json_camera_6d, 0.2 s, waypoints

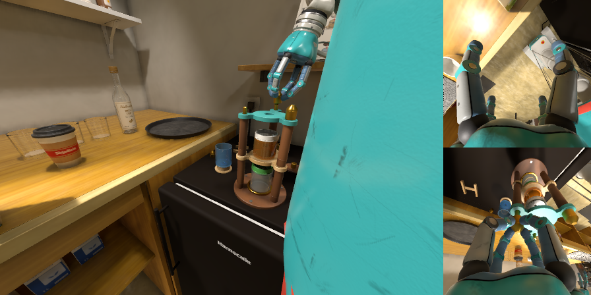R 147 -137 376, -29 86 42, -71 10 -70, 17, tips 0 -14 123, 15 0 124, 0 16 123, -15 0 123. L -395 0 37, 0 91 42, 53 -36 77, 126, tips 0 73 123, 73 0 123, 0 -73 123, -73 0 123. Base. Head -58 25. Camera 303, 0 -91 -42
{"right": {"position": [0.147, -0.137, 0.376], "rotation": [0.648, 0.495, -0.579, -0.705, 0.103, -0.701], "gripper": 0.017, "thumb": [0.000, -0.014, 0.123], "index": [0.015, 0.000, 0.124], "middle": [0.000, 0.016, 0.123], "ring": [-0.015, 0.000, 0.123]}, "left": {"position": [-0.395, 0.000, 0.037], "rotation": [-0.847, -0.224, 0.482, 0.532, -0.358, 0.767], "gripper": 0.126, "thumb": [0.000, 0.073, 0.123], "index": [0.073, 0.000, 0.123], "middle": [0.000, -0.073, 0.123], "ring": [-0.073, 0.000, 0.123]}, "base": [0.000, 0.000, 0.000], "head": [-1.010, 0.436]}

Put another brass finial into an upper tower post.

{"right": {"position": [0.146, -0.132, 0.379], "rotation": [0.648, 0.495, -0.579, -0.705, 0.103, -0.702], "gripper": 0.002, "thumb": [0.000, -0.005, 0.119], "index": [0.001, 0.000, 0.117], "middle": [0.000, 0.005, 0.118], "ring": [-0.002, 0.000, 0.117]}, "left": {"position": [-0.395, 0.000, 0.037], "rotation": [-0.847, -0.224, 0.482, 0.532, -0.358, 0.767], "gripper": 0.126, "thumb": [0.000, 0.073, 0.123], "index": [0.073, 0.000, 0.123], "middle": [0.000, -0.073, 0.123], "ring": [-0.073, 0.000, 0.123]}, "base": [0.000, 0.000, 0.000], "head": [-1.009, 0.436]}
